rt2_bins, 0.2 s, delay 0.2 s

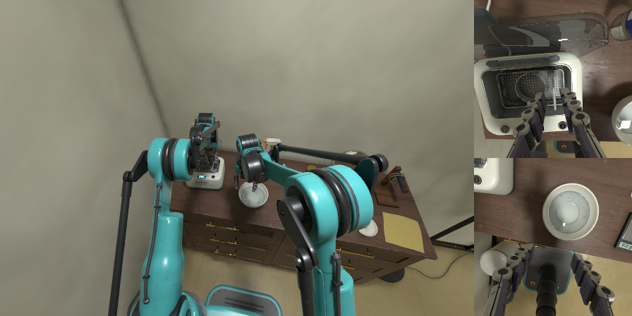R 533 74 220, 0 0 -100, 0 -100 0, 60. L 696 274 160, 1 0 -100, 24 -97 1, 24. Camera 53 17 968, 64 13 -76, 19 -98 0

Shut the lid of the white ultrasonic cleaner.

0 128 128 128 128 128 128 122 131 130 146 126 125 157 202
